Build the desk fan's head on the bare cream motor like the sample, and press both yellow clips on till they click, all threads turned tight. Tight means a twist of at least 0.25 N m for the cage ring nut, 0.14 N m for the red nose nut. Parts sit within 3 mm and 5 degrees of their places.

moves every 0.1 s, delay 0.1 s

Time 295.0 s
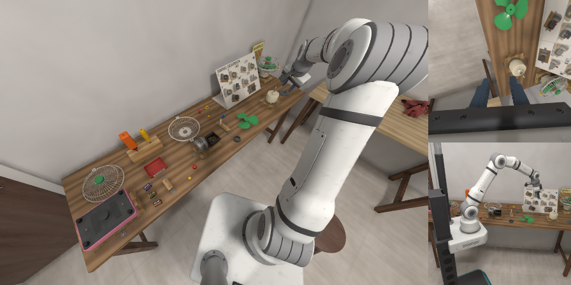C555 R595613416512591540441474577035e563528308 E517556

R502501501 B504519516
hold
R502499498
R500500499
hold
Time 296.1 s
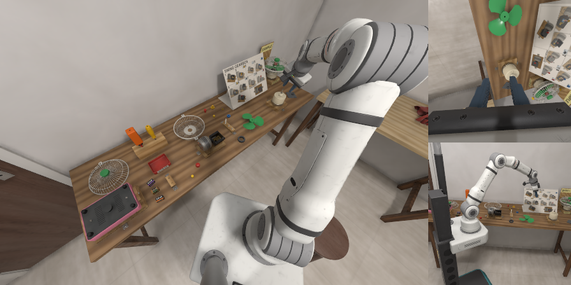C555 R596613416512591540441474577035e563528309 E517556

B528500514
B534500517
B540500522
B544501526
R499501501 B546501530
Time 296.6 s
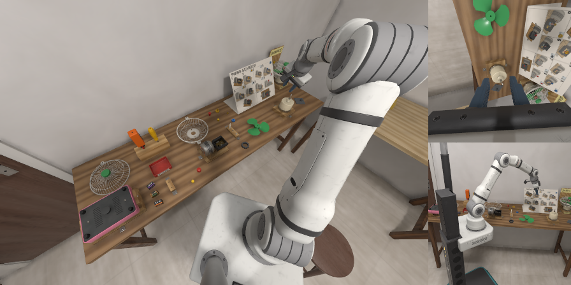C555 R596613416512591540441474577035e563528308 E517556

B547501533
B547502531
B546503529
B543504527
B539505522
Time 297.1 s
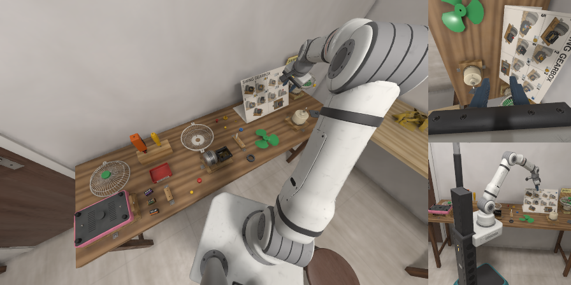C555 R595613416512591540441474577035e563528308 E517556

B532505514
R501499499 B525506506
B518507499
B510508494
hold
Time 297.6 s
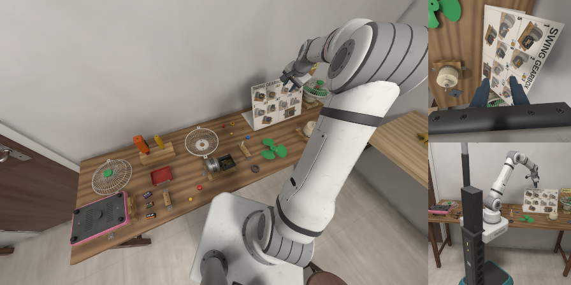C556 R596613416513591540441474577035e563528308 E517556

hold
hold
hold
R498501499500499500500 B500500500
R486509492500496501500
